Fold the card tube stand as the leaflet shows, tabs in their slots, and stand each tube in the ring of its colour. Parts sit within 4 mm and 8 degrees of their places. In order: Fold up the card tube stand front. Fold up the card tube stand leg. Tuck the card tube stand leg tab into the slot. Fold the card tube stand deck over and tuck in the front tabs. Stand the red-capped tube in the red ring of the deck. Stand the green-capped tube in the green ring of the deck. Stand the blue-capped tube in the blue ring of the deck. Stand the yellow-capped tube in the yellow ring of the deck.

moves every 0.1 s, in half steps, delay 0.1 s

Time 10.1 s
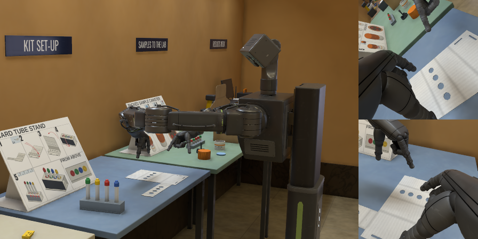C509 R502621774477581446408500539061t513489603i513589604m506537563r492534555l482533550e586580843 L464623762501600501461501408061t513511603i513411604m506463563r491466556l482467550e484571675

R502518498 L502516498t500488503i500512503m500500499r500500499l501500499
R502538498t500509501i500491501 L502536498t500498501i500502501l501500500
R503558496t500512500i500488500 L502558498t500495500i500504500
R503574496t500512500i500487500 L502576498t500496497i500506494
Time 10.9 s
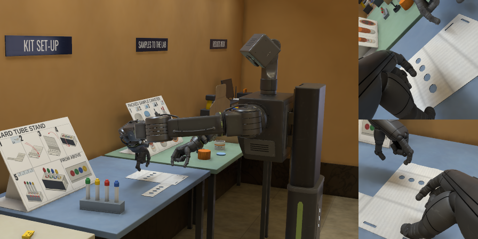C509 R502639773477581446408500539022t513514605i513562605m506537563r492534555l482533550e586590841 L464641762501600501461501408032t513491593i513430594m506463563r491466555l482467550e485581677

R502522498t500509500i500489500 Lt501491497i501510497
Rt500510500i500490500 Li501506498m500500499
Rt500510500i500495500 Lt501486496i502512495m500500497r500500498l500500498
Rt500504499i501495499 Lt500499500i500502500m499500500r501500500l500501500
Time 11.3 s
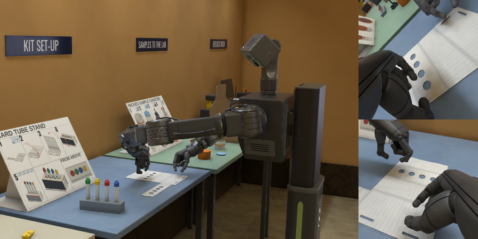C509 R502642773477581446408500539005t513526605i513550606m506537563r492534555l482533550e586592841 L464644762501600501461501408015t514480590i514442590m506463561r491466555l482467550e485583677

Rt501517493i503481492m500500498r500500498l501500499 Lm500500501r500500501l500500501
Rt500502499i500498499m499500500r499500500l501500500 Lt500502501i500500501m500500501r500500501l500500501
Rt501511496i500492496m500500499r500500499l500500499 Lt500501501i500498501
R502496498t500502500i497500500m500500497r500500497l500500498 L503498496
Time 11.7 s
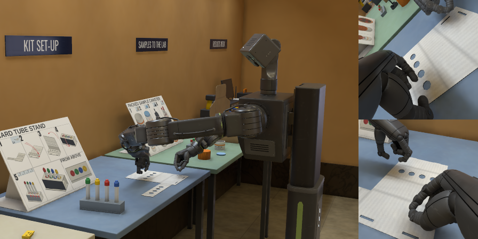C509 R502642773477581446408500539000t513533602i515543603m505537562r491534555l482533549e586592841 L464644762501600501461501408015t514480590i514443591m505463562r492467556l482467550e485583677

R503496496t502511496i501490496m500500497r500500497 L503496496
Rt501504499i500496499m500500497l501501498
Rt500496502i498505502m500500503r500500503l500500502
Ri499506502r500501503l500499502
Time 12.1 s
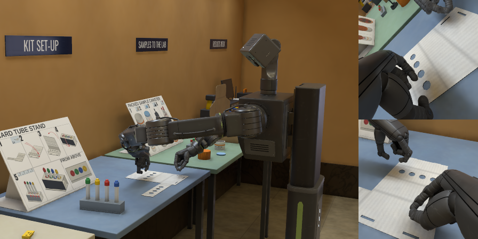C509 R502642773477581446408500539000t512533603i514544604m505537559r492534553l482533548e586592841 L464644761501600501461501408017t514481591i514441591m505463562r492467556l482467550e485582677

Ri499505502r500500502l500499502
Rr500500501
R502502498 L502502498
R502512500 L502514498
R500524502 L502526498500502502500
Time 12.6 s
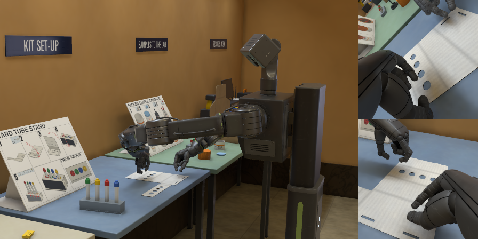C509 R502642773477581446408500539000t512530604i513549606m505537562r492534555l482532550e586592840 L464644761501600501461501408017t514481591i514441591m505463562r492467556l482467550e485583677

R500534502 L502536500
R500536502e497514495 L500538500
R502526500e495510495 L502528500
Re496504497
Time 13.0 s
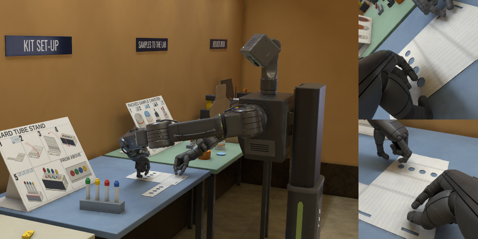C509 R502647774477581446408500539000t512530604i513549606m505537562r492534555l482532550e586595840 L464650762500600501460501408017t514481591i514441591m505463562r492467556l482467550e486586678

R502504498
Ri500500499
Rt499499500
hold
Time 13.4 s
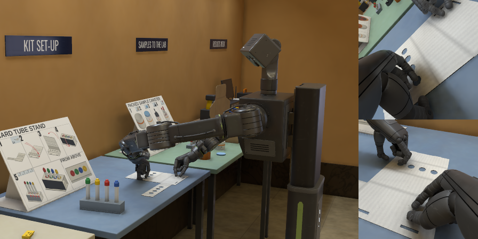C509 R502648774477581446408500539000t514531604i514548605m505537562r492534555l482532550e586595840 L464651762500600501460501408017t514481591i514441591m505463562r492467556l482467550e486587678

R500506498
R500508498
R500512498t499505499i500495499m500500499r500500499
Rt500511497i502490497m500500497r500500498l501501498
R501514496t500515494i502486494r500500497
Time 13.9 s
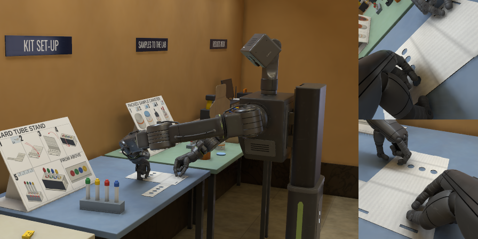C509 R502648774476581446408500539000t515534603i514545604m505537561r492534554l482533549e586595840 L464651762500600501460501408017t514481591i514441591m505463562r492467556l482467550e486587678

Rt499510496i501490496m500500497l501500498
Rt499505498i501495498m500500497r500500498l500500498
R505514497t498503499i500497499r500500498l500500498
Rt498502499m500500497r500500498l500500498
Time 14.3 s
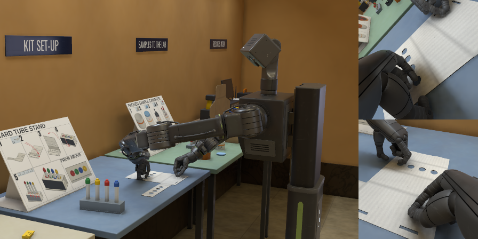C509 R502649774476581446408499539000t515536603i514544604m505537557r492534551l482533546e586595840 L464651762500600501460501408017t514481591i514441591m505463562r492467556l482467550e486587678

Rt498501500i500498500r500500498l500500498
Rm500500498r500501498l500501499
Rt498502500l500501499
Rt498501500i500499500
Rt498500500i499500500r500501500
Rt497498500i499502500m500500501r500500501l500500501 L500500500
Rt497497501i499502501m500500502r500500502l500500502 L498504500500498498500
Ri500503501m500500503r500500502l500499502 L498506500
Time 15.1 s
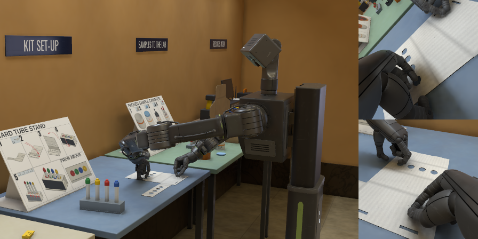C509 R502649774476581446408499539000t515535603i514544604m505537556r492535550l482534545e586595840 L464651762500600501460501408017t514481591i514441591m505463562r492467556l482467550e486587679

Rt498501500i500499500 L498508500
Rm500499500 L500506500
Rt498500500m500500499r500500499l501501499 L500504500
Ri499500500 L500504500
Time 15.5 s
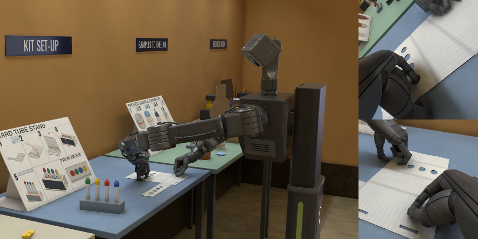C509 R502649774476581446408499539000t515535603i514544604m505537557r492535550l482534546e586595840 L464652762501600501461501408017t514481591i514441591m505463562r492467556l482467550e487588679

Rt498499500
R503516496l500500501
Rt498499500m500500501r500500501
R505516497500502498500t498502500i500497500m500499500 Li499500501
Rt498505499i501495499m500500498r500500499l500500499 Lt500499500
Rt498506498i501494498r500500498l500500498
Rt498503499i500496499m500500498
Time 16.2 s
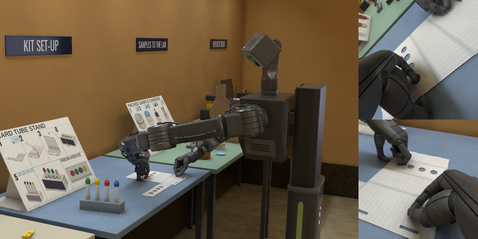C509 R502648774475580446408499540000t516535603i514544604m505537556r492535550l482534546e586596839 L464652762501600501461501408016t514481590i514441591m505463562r492467556l482467550e487588679

Rt498500500i500499500m500500499r499501498 Lt500495500i500505500
R503514496t497499500i499500500r499501500
Rt497498500i499502500m500500502r500500501l500500501
Ri499502501m500500503r500499502l500500502 Li500504500
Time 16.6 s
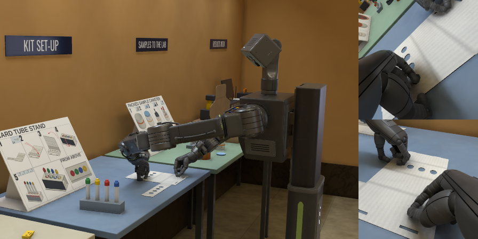C509 R502649774475580446408499540000t515535603i514544604m506537555r491535549l482534545e586596839 L464652762501600501461501408010t514477590i515446591m505463562r492467556l482467550e487588679

Rt497497501i499502501m500500503r500499503 Lt500503500i501504501
Rt498501500i500499500 Lt500502500i500500501
Rt498504499i500497499m500500499r500500499l501500499 L500502498t500499499i500502499r500500499l500500499
Rt498503499i500498499m500500498 Lt500496499i500502499m500500497r500500498l501500498
Rt498502500 Lr500500497
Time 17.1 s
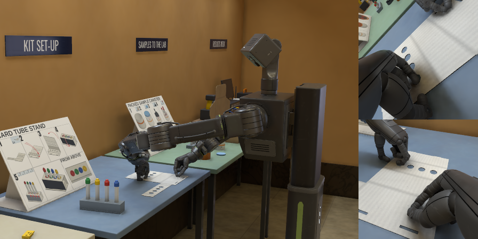C509 R502648774475580446408499540000t515535603i514544604m506537557r492534551l482534546e586596839 L464652762501600501461501408010t514477590i515447591m505463562r492467555l482467550e487588679

Rt498501500i500499500r500501499 Lt501496499i501505499l501500498
Li501506498m500500497r500500498l501500498
Ri500499500 Lt501496498r500500498l500500498
Rt498499500i499500500 Lm500500497r500500498l500500498
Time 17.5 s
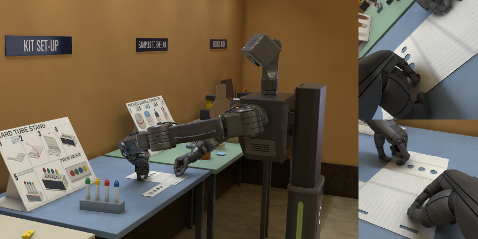C509 R502649774476580446408499540000t516535603i514544604m506537556r492535550l482534545e586596839 L464652762501600501461501408009t514476590i515447591m505463557r492467552l483467547e487588679

Rt497498500i499501500m500500501r500500501l500500501
Rt497497501i499502501m500500502r500499502 L500498498t501495498m500500498r500500498l500499498
Rt498500500i500500501l500499502 L502494498503500509500t500494498i501507497m500500498r500500498
Rt498504499i500496499l500500501 L505488497507500518500
Rm500500498r500501498l500501498 L507478495511500528500m500499498r500499499l500499499
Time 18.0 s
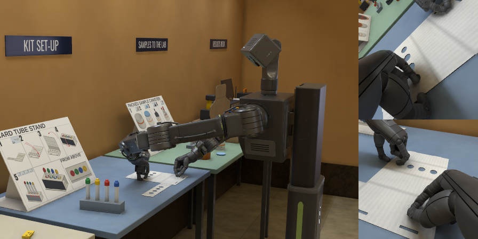C509 R502648774476580446408499540000t516534603i514543604m506537558r492534552l482533547e586596839 L464651762497600502461501408009t514476591i515447592m505463554r492467549l482466544e486587677

Rt498503499i500498499r500500498l500501498 L509472494514500533500t501494497r500499499
Rt498501500i500499500r500501498 L511470494516500537500
Rt498500500i500501500 L514470492518500538500
Rt498499501m500500501r500500501l501499501 L513470494518500538500r500499499l500499499e497458459
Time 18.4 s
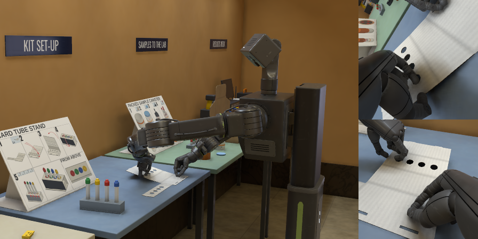C509 R502649774476580446408499540000t516535603i514544604m506537556r492535549l482534545e586596839 L465647761476597510461500408009t514476591i515447592m505462553r492466548l482465543e485582669

Rt497498501i499502501m500500502r500499502 L516472493518500538500e498456465
Rt497500500i499500500l500499502 L518474493516500537500e499462473
Ri500499500l500500501 L519476493516502535500e502484468
R502516498i500500501 L522476492516502535500r499499499e505512458
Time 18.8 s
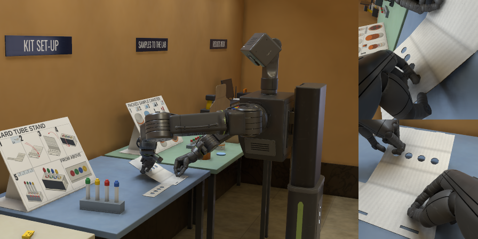C509 R502649774476580446408499540000t515535603i514544604m506537558r492534551l482533547e586595839 L466642760455587519461500408009t514476591i515447592m505462553r492465547l482465543e485575663

Rt498499500 L524476492518502536500
Rt497500500i499500500 L524478492518500538500
R503514496t497500500i499502500 L524480492518500538500
Rt497499501i499503501 L521482494514500535500
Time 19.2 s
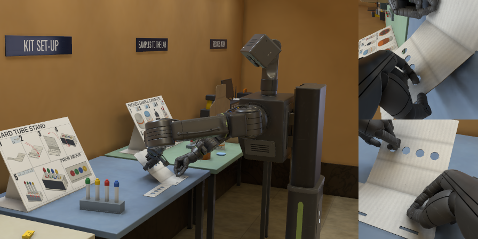C509 R502649774476581446408499540000t515534603i514543604m506537558r492534551l482533547e586596840 L469638759438574528460501408009t514476591i515447592m505462553r491464547l482464543e487583655

Rm500500501r500500501 L519486493513500531500
Rt498501500i500499500
Rt498500500i500501500m500500499r500501500 L506496499
Rt497499500m500500499r500500499
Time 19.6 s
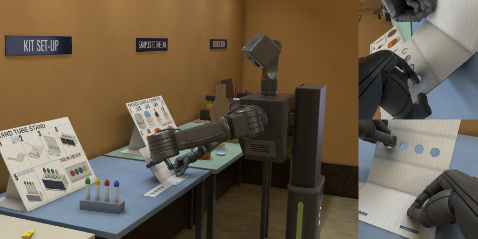C509 R502649774476581446408499540000t516535603i515544604m506537558r492534552l482534547e586596840 L471635758429563532460501408009t514477591i515447592m505462553r491464547l482464543e489589652

Rt497498501i499502501 L500500500500500502500
Rt497499501m500500501r500500501
Rt498501500i500499500r499500500
Rt498500500i499500500m500500499
Rt497498500i499502500m500500499 Lt501496499i501504499
